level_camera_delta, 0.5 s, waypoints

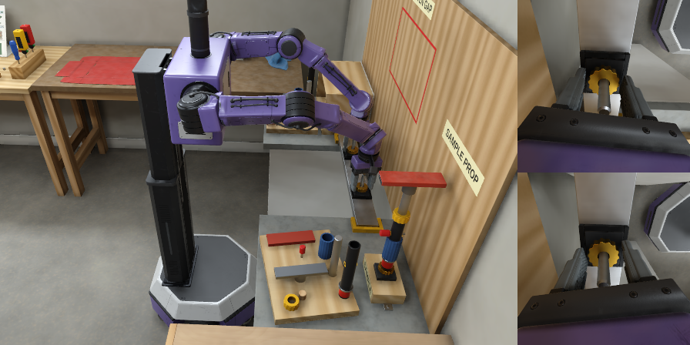R 380 949 1185, 0 100 0, -99 0 -17, 53. L 391 949 1426, 0 100 0, -98 0 18, 53. Base. Camera 1808, 1 60 80, 100 -1 0

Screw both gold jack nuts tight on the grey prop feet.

R500500500500424500500 L500500500500425500500 B500500500
